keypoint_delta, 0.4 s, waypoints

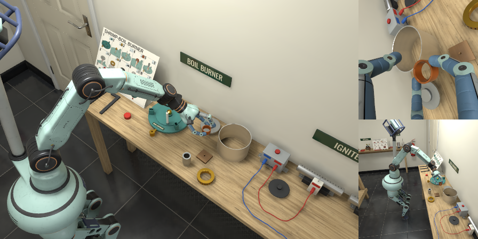R 126 1157 927, 74 63 -23, -61 77 18, 49, tips 0 -39 147, 23 15 148, -29 12 148. Base. Camera 1330, 0 76 64, 100 0 0

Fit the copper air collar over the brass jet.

R415500618494513517511489506t500500500i489497496m510498497
